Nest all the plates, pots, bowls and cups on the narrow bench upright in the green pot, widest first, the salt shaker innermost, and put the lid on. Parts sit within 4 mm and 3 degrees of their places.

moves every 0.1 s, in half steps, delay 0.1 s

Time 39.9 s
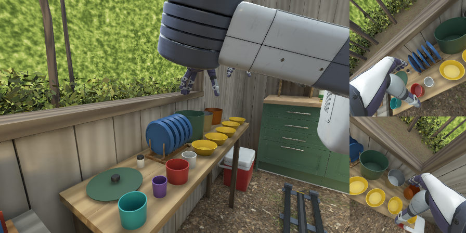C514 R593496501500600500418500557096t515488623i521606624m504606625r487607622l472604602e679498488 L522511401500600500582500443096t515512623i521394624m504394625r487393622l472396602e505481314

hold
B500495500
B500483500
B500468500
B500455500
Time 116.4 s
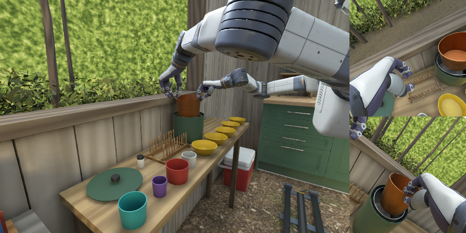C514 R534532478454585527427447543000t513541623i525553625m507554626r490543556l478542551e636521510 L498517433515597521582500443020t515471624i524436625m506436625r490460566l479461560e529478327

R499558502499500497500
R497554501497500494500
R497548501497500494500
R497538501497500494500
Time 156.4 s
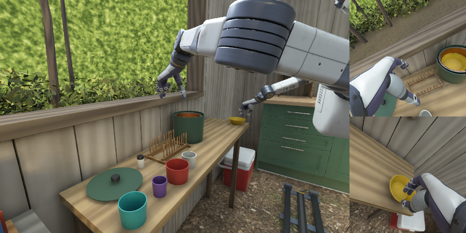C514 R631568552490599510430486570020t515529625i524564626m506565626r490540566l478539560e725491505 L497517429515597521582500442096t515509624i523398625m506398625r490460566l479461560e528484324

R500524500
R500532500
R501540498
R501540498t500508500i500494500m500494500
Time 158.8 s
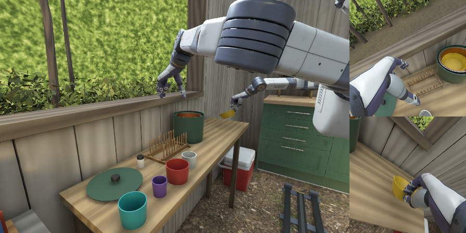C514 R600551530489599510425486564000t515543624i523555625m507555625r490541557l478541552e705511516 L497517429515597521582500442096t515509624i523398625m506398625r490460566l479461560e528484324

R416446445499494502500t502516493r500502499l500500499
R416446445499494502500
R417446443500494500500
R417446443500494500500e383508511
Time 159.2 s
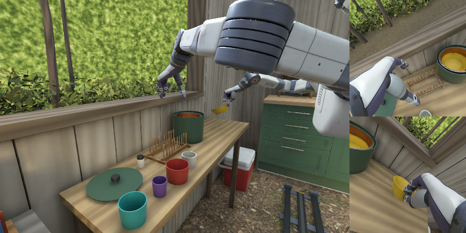C514 R581539516489599509422486560000t515543624i523555625m507555625r490543556l478542551e683519520 L497517429515597521582500442096t515509624i523398625m506398625r490460566l479461560e528484324

R417448443500494500500e384498505
R414452444500494500500e384492498
R415458442500492500500
R414466441502492501500
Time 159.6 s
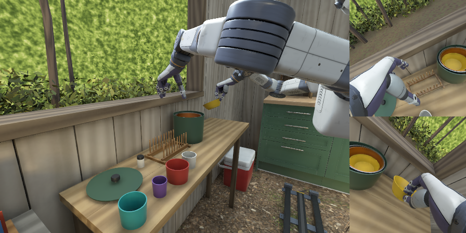C514 R566530506488599508419486557000t515543624i523555625m507555625r490543556l478542551e659518519 L497517429515597521582500442096t515509624i523398625m506398625r490460566l479461560e528484324

R412474440502494501500
R408482438500494500500
R406488437500494500500
R410494439500494500500
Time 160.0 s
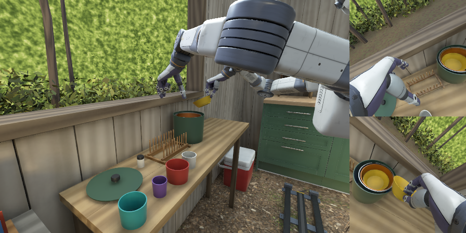C514 R548525493488599508417486553000t515543624i523555625m507555625r490543556l478542551e638516512 L497517429515597521582500442096t515509624i523398625m506398625r490460566l479461560e528484324

R414498441501494503500e421484461
R427500450501494503500e435484464
R448498466
R472498481
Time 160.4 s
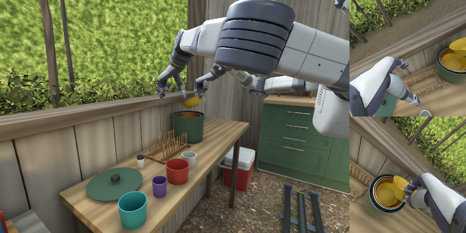C514 R532525482488599508415486550000t515543624i523555625m507555625r490543556l478542551e624513505 L497517429515597521582500442096t515509624i523398625m506398625r490460566l479461560e528484324

R489500492
hold
hold
hold
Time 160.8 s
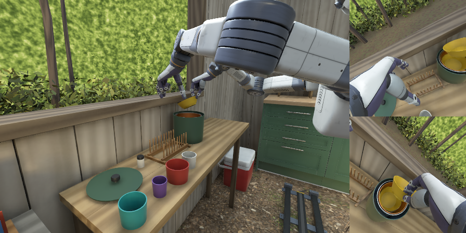C514 R529525480487599508415485550000t515543624i523555625m507555625r490543556l478542551e623513504 L497517429515597521582500442096t515509624i523398625m506398625r490460566l479461560e528484324

R500510500498500499500
R497524501497500496500
R496544503496500491500
R494560503493500487500t501515494m498490495
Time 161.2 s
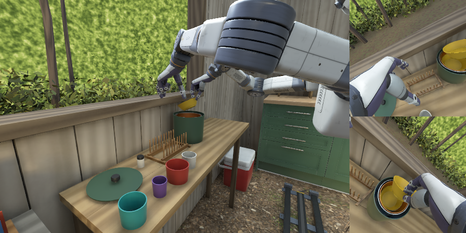C514 R529531480492600505414490550000t515543624i523555625m507555625r490543556l478542551e622515503 L497517429515597521582500442096t515509624i523398625m506398625r490460566l479461560e528484324

R492568503491500486500
R492564503491500486500
R496554503490500485500
R498542504490500485500
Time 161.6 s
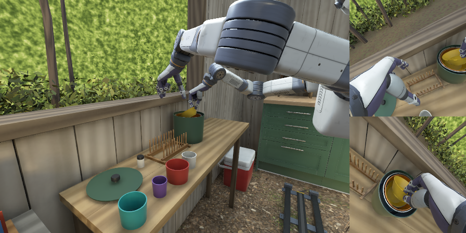C514 R528542481501600499414501551000t515543624i523555625m505554625r490543556l478542551e621520501 L497517429515597521582500442096t515509624i523398625m506398625r490460566l479461560e528484324

R500534500491500486500
R502532496493500487500
R504530497495500488500
R505528498494500490500t501512496i499492497m500493496
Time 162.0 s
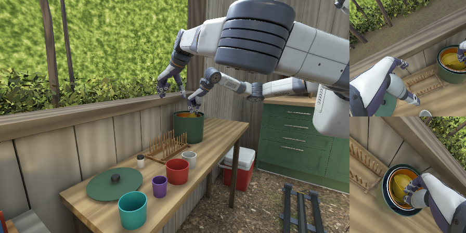C514 R529549480510599494414512550000t515542624i523555625m505554625r490543556l478542551e620521499 L497517429515597521582500442096t515509624i523398625m506398625r490460566l479461560e528484324

R503522499496500491500t501505498i500498499m500498499
R499514502497500494500t500500499i500502500m500502500
R494500503500500500500t500499499i500505500m500504500
R491486504503500506500t500497499i500506500m500506500
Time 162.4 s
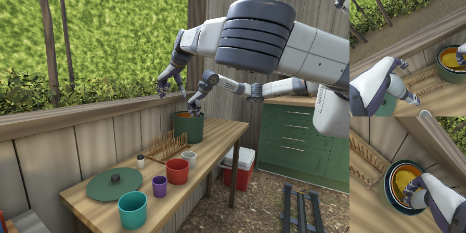C514 R529551480514599492415516550003t514539624i523557625m505557625r490543556l478542551e619522498 L497517429515597521582500442096t515509624i523398625m506398625r490460566l479461560e528484324

R491462504505500512500i500504501e503482508
R493444505509500514500m500502501e503474511
R495446504508500511500e502474510
R497460501505500507500t500498500r500499502l500499501
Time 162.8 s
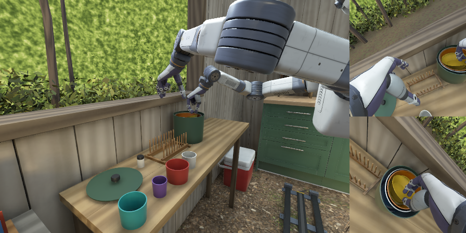C514 R527543481506600497414507550008t515537623i523560626m505560625r490543556l478542551e619518500 L497517429515597521582500442096t515509624i523398625m506398625r490460566l479461560e528484324

R500480500t500497501r500498504l500499504 L500500500
R500492500m501500500r500497505l501498506
Rr500499506l500500504
Rl500500503
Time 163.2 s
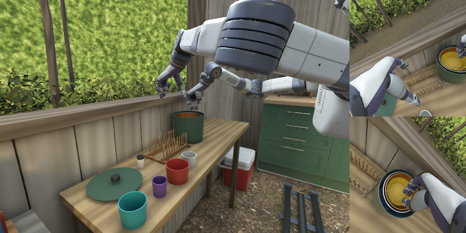C514 R527540481505600498414505550011t514534624i523560626m506560626r490541562l478540556e619517500 L497517429515597521582500442096t515509624i523398625m506398625r490460566l479461560e528484324

Rt501499500r500501503
R501502498501502503500t501488500i500511500m500512500r500500502l501500502
R503502495503504504500t500486500i500513500m500514500r500500502
R506506489504510505500t500489500
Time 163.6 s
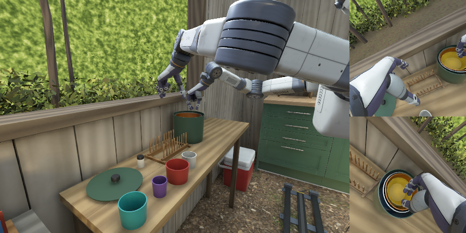C514 R527540481503600499415503552033t515523624i523571626m506571626r490541565l479540558e620517500 L497517429515597521582500442096t515509624i523398625m506398625r490460566l479461560e528484324

R509508482506516505500r500499501l500499501
R510512476507520508500
R512512473507522508500
R512510473508522511500
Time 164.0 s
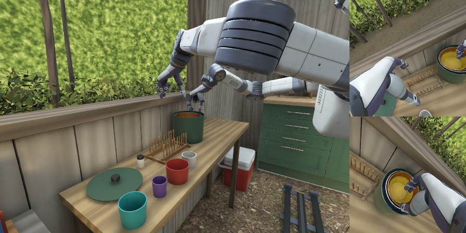C514 R529542477498600503422497562038t515520624i523573626m506574626r490540566l478539559e619520499 L497517429515597521582500442096t515509624i523398625m506398625r490460566l479461560e528484324

R512512473509524509500
R511514474509522509500
R510516476507520508500
R508524481505516507500
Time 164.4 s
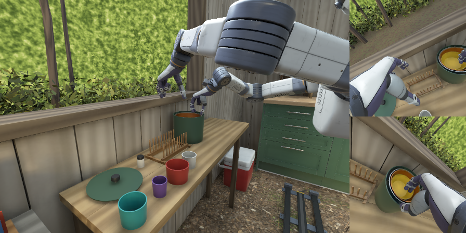C514 R531545472492599509433488573038t515520624i523573626m506574626r490540566l478539559e617523496 L497517429515597521582500442096t515509624i523398625m506398625r490460566l479461560e528484324

R504534488503510504500
R503540495
R502536496
R505526494
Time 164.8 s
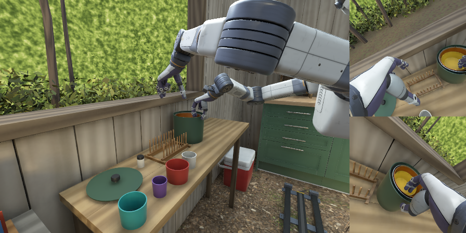C514 R532552470491599511436486576038t515520624i523573626m506574626r490540566l478539559e618527495 L497517429515597521582500442096t515509624i523398625m506398625r490460566l479461560e528484324

R507512490
R509502491
R507500490
R505494494
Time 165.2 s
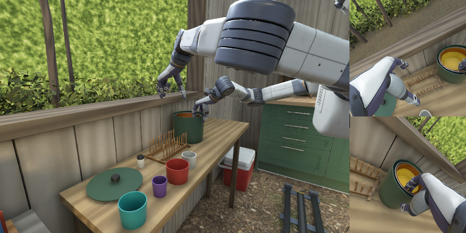C514 R533553468490599511436486576039t515520624i523574626m506574626r490540566l478539559e618528495 L497517429515597521582500442096t515509624i523398625m506398625r490460566l479461560e528484324

R501484498i500499499m500499499e495486502
R495470504499500497500t500512500i500498499e494478503
R494460508497496496500i500499500m500499500e493472505
R489462512491490491500t500508500i500501500
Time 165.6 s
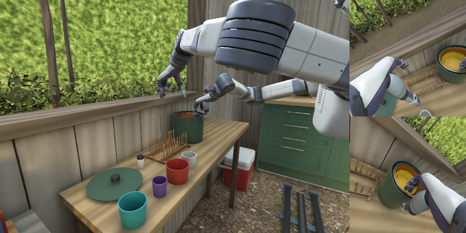C514 R533548469492599510435487575029t515528625i523572625m506573625r490540566l478539559e617525495 L497517429515597521582500442096t515509624i523398625m506398625r490460566l479461560e528484324

R482476522485484485500t500502499i500496500m500495500l501500500
R475488530479480480500t500503500
R473496531475476478500i500489500m500488500
R470496532474474477500i500491500m500495500
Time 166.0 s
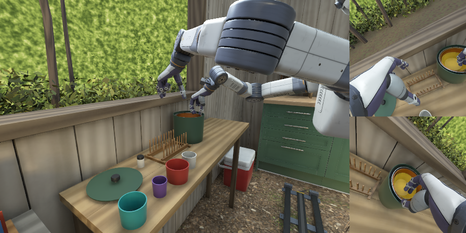C514 R529545473505600496426506566019t515533624i523567625m506567625r490540566l479539559e616520496 L497517429515597521582500442096t515509624i523398625m506398625r490460566l479461560e528484324

R471498530475474478500i500495500m500495500
R473504529477476479500t500503499m500498499
R477510526481480481500t501510497i500497499m500494498r500501498l500500499
R484520518487486486500t500502500i500499500m500499500r500501500l500500501
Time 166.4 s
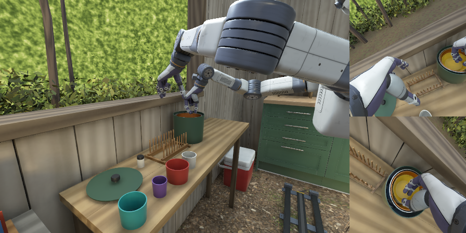C514 R524546479524595482418530549006t516539623i523560625m506560624r490540565l479539559e611516492 L497517429515597521582500442096t515509624i523398625m506398625r490460566l479461560e528484324

R491532509494492495500t500506498i500496499m500498499r500500498l500500499
R496544503t499494501i500500501m500501501r500500501l500500501
R499550502500500500500
R501550503t500494502
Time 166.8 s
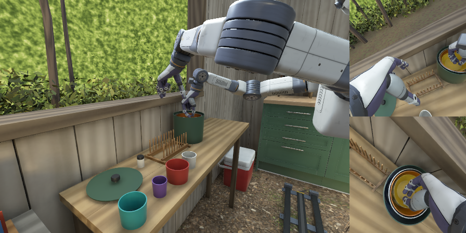C514 R523555480526595480418532547010t515535624i524560626m506560625r490541566l479539560e611519491 L497517429515597521582500442096t515509624i523398625m506398625r490460566l479461560e528484324

R502546501
R504532497
R506516492
R505500494
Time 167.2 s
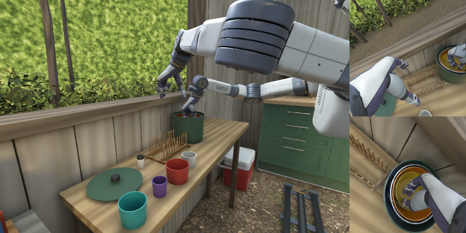C514 R524560479526595481417532547012t515534625i523560626m506561625r490541566l479539560e612523491 L497517429515597521582500442096t515509624i523398625m506398625r490460566l479461560e528484324

R501490498
R496472503
R496452503
R500440500502500501500e496466507
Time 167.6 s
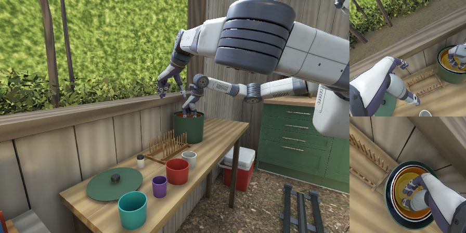C514 R523555479526595480418532547012t515534625i523560626m506561625r490541566l479539560e611520491 L497517429515597521582500442096t515509624i523398625m506398625r490460566l479461560e528484324

R505438498504500505500e501470512
R515446497510500515500e520486526
R526460493518500525500
R536474492526500536500
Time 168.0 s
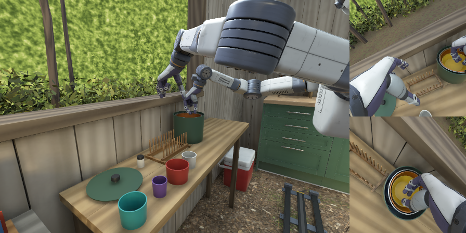C514 R527544479513599490414516549012t515534625i523560626m506561625r490541566l479539560e615517496 L497517429515597521582500442096t515509624i523398625m506398625r490460566l479461560e528484324

R541484490530500541500
R540488489526500536500
R528492490517500527500
R514496494509500516500
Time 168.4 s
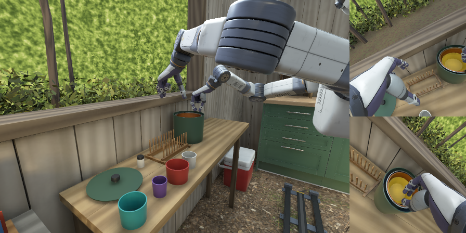C514 R532541478490599505414489550012t515533625i523560626m506560625r490541566l479539560e626523504 L497517429515597521582500442096t515509624i523398625m506398625r490460566l479461560e528484324

hold
hold
hold
R501500498501502498500t500489500i500511500m500511501
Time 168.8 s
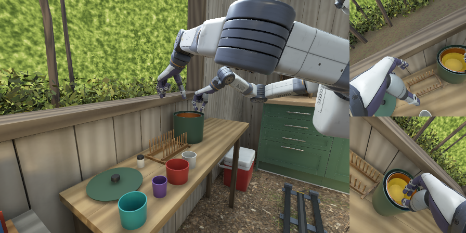C514 R533541478487599507414486550012t515533625i523560626m506560625r490541566l479539560e627524504 L497517429515597521582500442096t515509624i523398625m506398625r490460566l479461560e528484324

R500502496500504500500t500487500i500513500m500513501
R500506491500508500500m500510500
R502508488500512500500
R503508486500514500500
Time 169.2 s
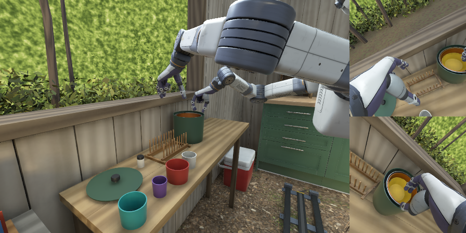C514 R533542476488599508417486554036t515521625i524573626m506573626r490541566l479539560e626524503 L497517429515597521582500442096t515509624i523398625m506398625r490460566l479461560e528484324

R504508484500514500500
R504508484500516500500
R504508484500516500500
R503512486500514500500
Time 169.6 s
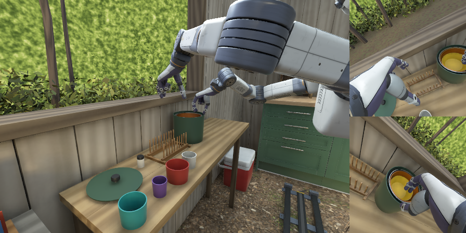C514 R534544473489599509424486564037t515521625i524573626m506573625r490541566l479539560e623526500 L497517429515597521582500442096t515509624i523398625m506398625r490460566l479461560e528484324

R502516488500512500500
R502526492501510498500
R502536496
R501538498500502500500e507514499
